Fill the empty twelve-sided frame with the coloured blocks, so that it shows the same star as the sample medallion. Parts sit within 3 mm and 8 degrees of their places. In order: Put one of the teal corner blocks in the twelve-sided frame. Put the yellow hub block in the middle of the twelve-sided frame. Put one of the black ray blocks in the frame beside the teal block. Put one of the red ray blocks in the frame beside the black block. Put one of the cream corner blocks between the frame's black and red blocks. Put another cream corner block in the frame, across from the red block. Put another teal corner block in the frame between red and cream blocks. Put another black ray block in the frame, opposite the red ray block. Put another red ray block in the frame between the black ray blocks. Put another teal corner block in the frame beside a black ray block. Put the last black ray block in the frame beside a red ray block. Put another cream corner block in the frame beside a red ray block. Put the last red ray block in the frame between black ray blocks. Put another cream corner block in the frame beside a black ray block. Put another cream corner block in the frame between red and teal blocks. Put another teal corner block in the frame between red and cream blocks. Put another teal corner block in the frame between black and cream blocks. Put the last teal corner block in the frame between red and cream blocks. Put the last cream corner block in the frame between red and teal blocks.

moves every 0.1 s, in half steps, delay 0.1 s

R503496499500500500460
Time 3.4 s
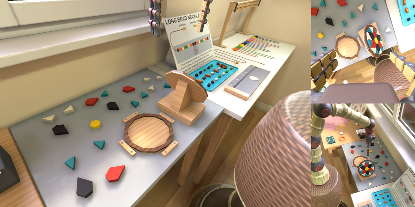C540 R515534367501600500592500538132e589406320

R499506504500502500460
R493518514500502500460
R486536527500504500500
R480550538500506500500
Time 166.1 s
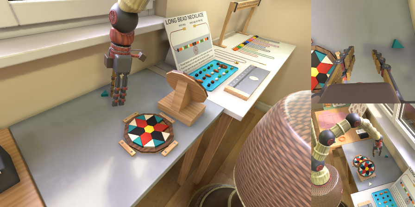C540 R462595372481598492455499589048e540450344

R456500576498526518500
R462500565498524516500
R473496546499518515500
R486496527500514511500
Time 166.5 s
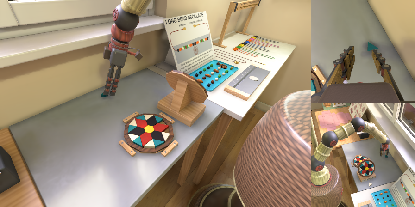C540 R452596388468594493473498596048e539457352

R496496511
hold
hold
hold
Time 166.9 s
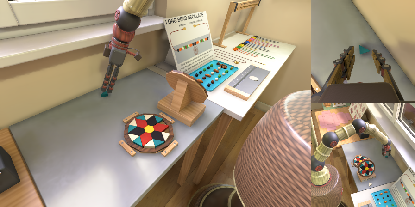C540 R450596392463593496480497598048e540458354

hold
R497506501499500502500
R492518504
R492526506
R490526505
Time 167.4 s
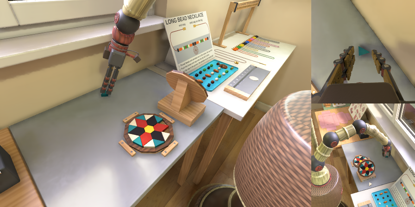C540 R449599393463593495480497598048e539461354

R493518502
R497512497
hold
hold
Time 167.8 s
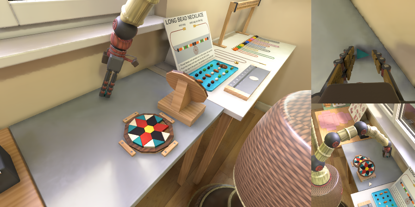C540 R447604393463593495479497598048e536465355

hold
R502496501500500500485
hold
hold
hold
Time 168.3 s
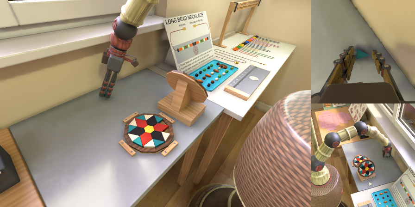C540 R447604393463593495480497598048e536465356

hold
hold
hold
hold
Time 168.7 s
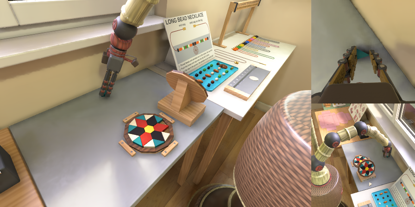C540 R447604393463593495480497598035e536465355

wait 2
R505492498
R508488496
R512488485
R518492468
R522496449
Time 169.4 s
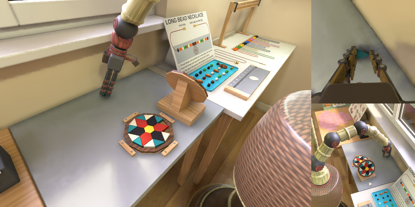C540 R448603392463593495480497598035e537464355

R526496439
R522496450
R516496467
R507502486
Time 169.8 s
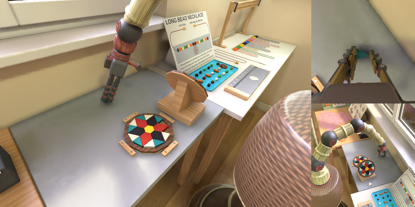C540 R452602381462593496480496598035e539459349

R500506494
hold
hold
hold
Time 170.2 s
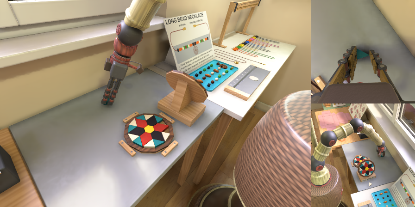C540 R452604379463593495480497598035e538459348

hold
hold
R503496499500502500513
hold
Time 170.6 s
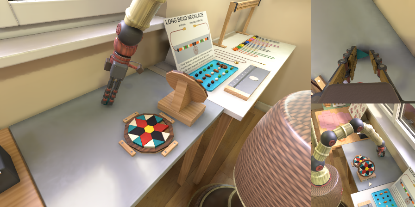C540 R452603379463593495480497598035e538459348

hold
hold
hold
hold
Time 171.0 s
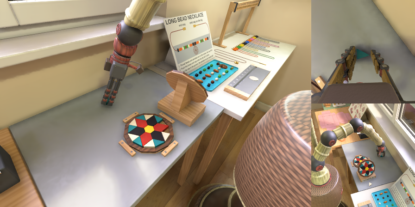C540 R452603379463593496480497598046e538459348

hold
hold
R503496499501498492500
R501496498502498484500
R499498497502500475500
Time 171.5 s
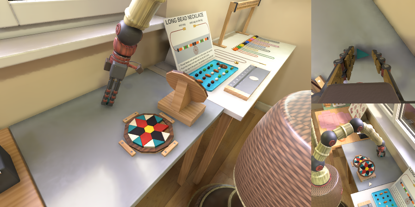C540 R453603379465593495480497598048e537459348

R501498498504502472500
R502496501505502468500
R502496501505500468500
R502496501503500473500
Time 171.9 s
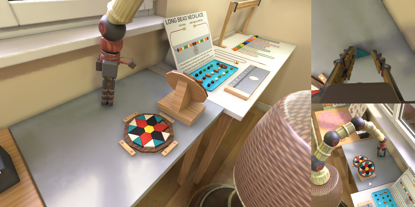C540 R452604379484599498480499598048e531461347

R500496500503500480500
R502494501502500488500
R503496499
hold
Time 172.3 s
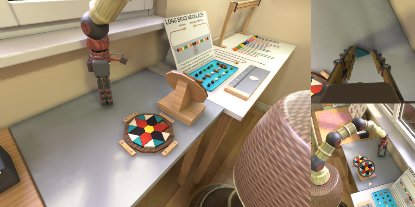C540 R452604380500600500479500598048e526466346

hold
R503496499502500501485
hold
hold
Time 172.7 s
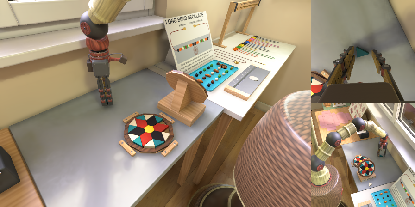C540 R452604380500600500479500598048e526466345

hold
R503496499
hold
hold
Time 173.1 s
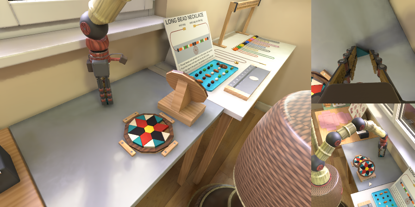C540 R452604380500600500479500598035e526466345

hold
R503482499
R505470498
R508470494500502500500
R519480488500504500500
R538484475498508499500
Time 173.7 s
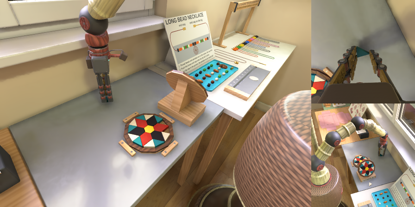C540 R452600379500600501480499598035e527463345

R554480466500510500500
R570484457500512500500
R577490449500514500500
R583494447498516499500
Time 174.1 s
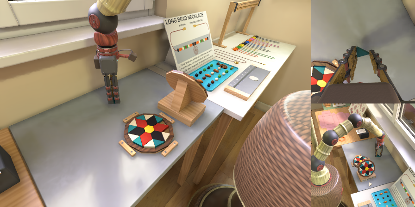C540 R463597373499600501487499599035e533454341

R585494445498518499500
R587494446499518497500
R590494445499518497500
R588496444500518500500
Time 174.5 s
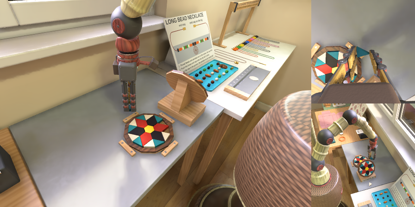C540 R481596361499600500500500600035e541444336

R588496444500518500500
R585496445499518497500
R579498450499518497500
R571500455498516499500
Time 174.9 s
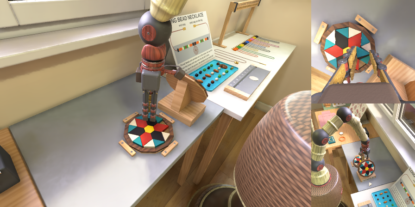C540 R499596349499600501513499599035e549436330

R560498462498512499500
R549498471499510497500
R533498480
R517498489500504500500
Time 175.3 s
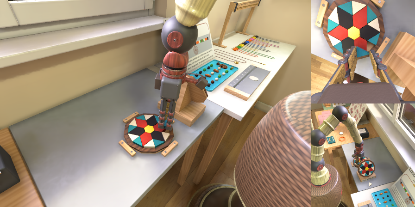C540 R512596341500600500523500597035e554432326

hold
R504496499498500499500
Re474494508
hold
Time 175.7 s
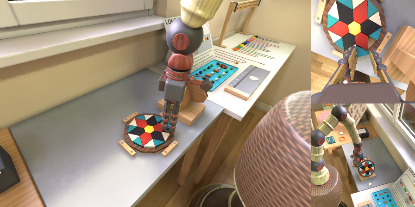C540 R514597340500600500525500597035e555432326

hold
hold
R503504499
R501512498
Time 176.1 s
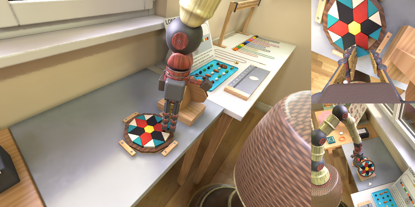C540 R514597340500600500525500597035e554431326

R501514498
R498508499502498501500
R497504497
R495502496
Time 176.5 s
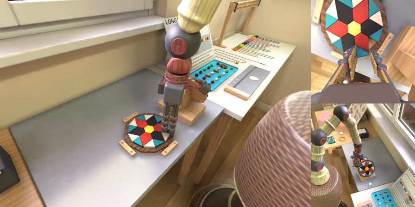C540 R514600340500600500524500597035e551433327

R497502497
R501502498
hold
hold
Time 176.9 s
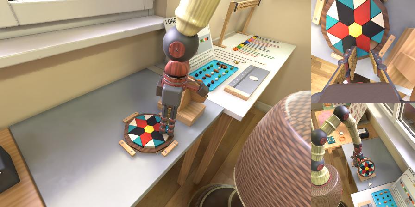C540 R513601340500600500524500597035e550434327

hold
R503496499500502500505
hold
hold
hold
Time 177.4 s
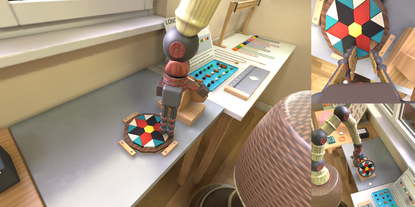C540 R513601340500600500525500597035e550434327

hold
hold
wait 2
R502486501499500502508
R504474499
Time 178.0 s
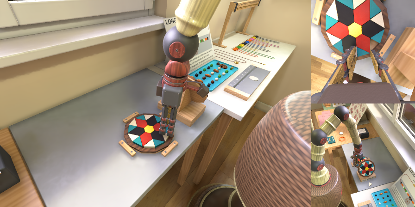C540 R513601340500600500525500597040e550434327

R522474497500508500500
R546480497500518500500
R564484493500528500500
R575484491500534500500
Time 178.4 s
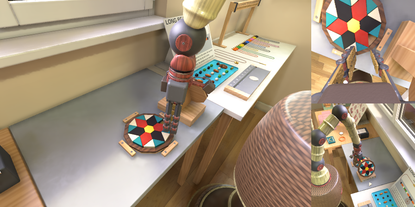C540 R517597339499600500531500595043e555430326

R577488491500534500500
R573490498500532500500
R569490510501530498500
R567492521499528497500
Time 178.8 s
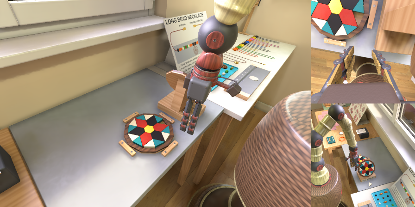C540 R533594338499600500553501585048e564426326

R566494530499528497500
R564494535500528500500
R568494541502530501500
R574494548501532498500
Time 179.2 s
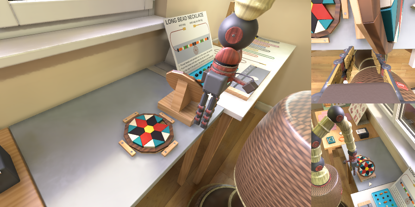C540 R546593344499600499570501572048e571423330

R576496548501532498500
R569498550501530498500
R556500552501530498500
R541498559503530499500
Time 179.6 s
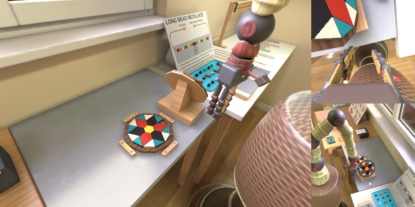C540 R561593354499600499585501553048e580422337

R520498569503532499500
R503498575501534498500
R485500578501534498500
R474500574501534498500
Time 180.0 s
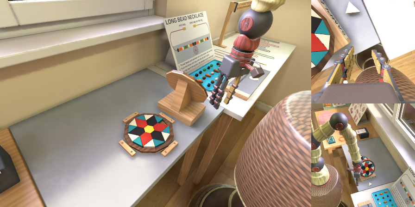C540 R566593368499600499595501531048e584424345

R466502566503534499500
R462504561503534499500
R460504552502532501500
R462504542502528501500
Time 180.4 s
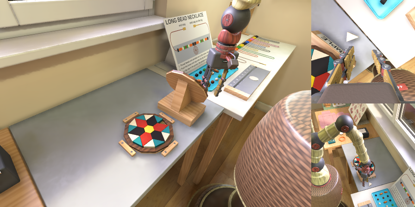C540 R559594383500600500600500506048e581428353

R472502530502522501500
R482500521501514503500
R492498510
R499498502500502500500
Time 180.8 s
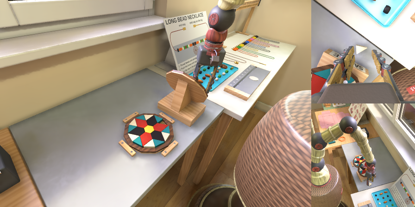C540 R552596391500600500599500490048e577431356

hold
hold
R501508498
R501520498
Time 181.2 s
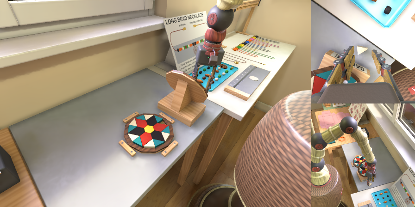C540 R552596391500600500599500489048e577431356

R503528499
R502528501
R503522499
R503512499
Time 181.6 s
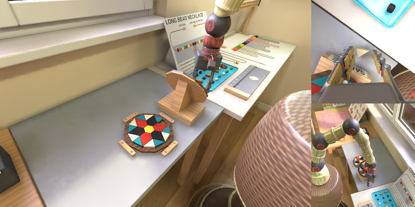C540 R551602391500600500599500489048e574435360

R503504499
hold
hold
R503496499499500502485
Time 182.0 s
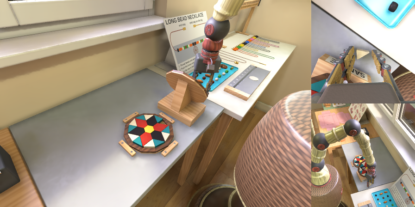C540 R551604391500600500599500489048e574437361

Re489498513
hold
hold
hold
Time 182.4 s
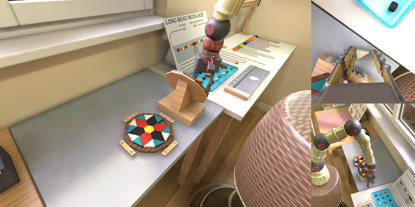C540 R551604391500600500599500489048e574436362

hold
hold
hold
hold
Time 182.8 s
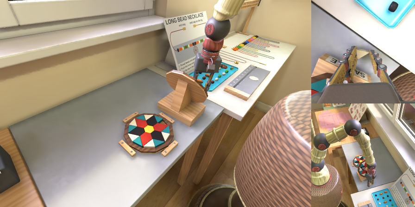C540 R551604391500600500599500489035e574436362

hold
R503484499
R503470497500502500500
R511460487502504501500
R522458474500504500500
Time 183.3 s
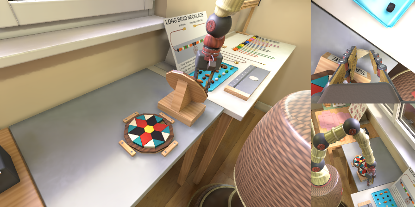C540 R552600391500600500599500488035e575434360

R541468451500508500500
R558482433500510500500
R566494422500512500500
R565500419500514500500
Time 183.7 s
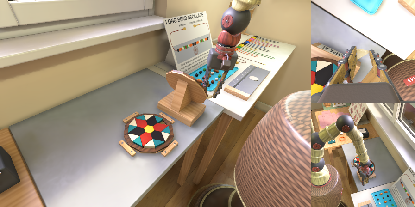C540 R561595379499600500598501482035e581427352

R557502412498516499500
R542502405498516499500
R509500401498518499500
R476500400498518499500
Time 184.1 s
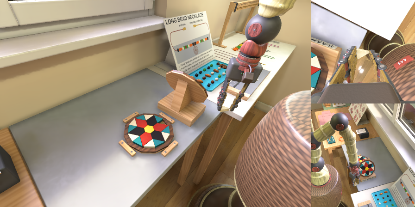C540 R571595360499600500595501470034e584424345

R447498405498520499500
R431498414498520499500
R422496419498520499500
R419492424497520501500
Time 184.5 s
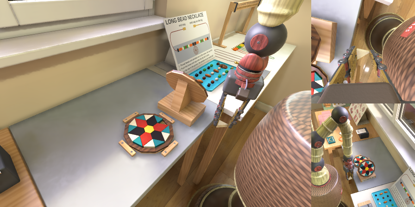C540 R560596340500600501590500457035e569423337

R410490443497520501500
R399490468497518501500
R390494504497518501500
R388494535499518502500
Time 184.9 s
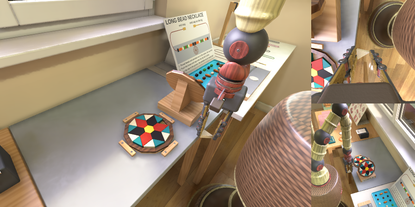C540 R542596330500600500583500445035e553423327

R400492556499518502500
R412494558501516503500
R427500550499514502500
R436500543499512502500
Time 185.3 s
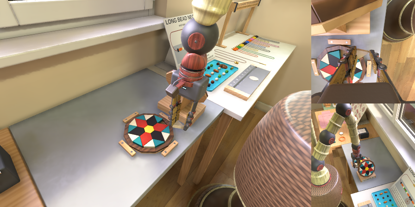C540 R521596341500600500576500435035e548426330

R455498531501508503500
R472498518501506503500
R489496507
Re509514493
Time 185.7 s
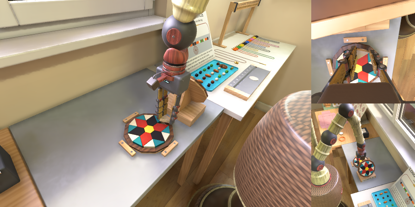C540 R512597347500600499572500430035e546428333

R502496501502500501500
hold
hold
hold
